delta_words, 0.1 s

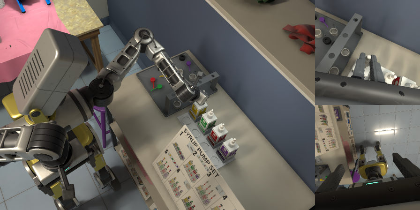R -191 716 233, 0 100 0, -79 0 -62, 110. L 256 1081 756, 51 70 50, 70 0 -72, 12. Base. Camera 1302, 3 84 54, 100 -4 0

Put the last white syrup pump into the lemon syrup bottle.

R right 0 L right 1 down 19 tipaway 0 close 12 B500500500
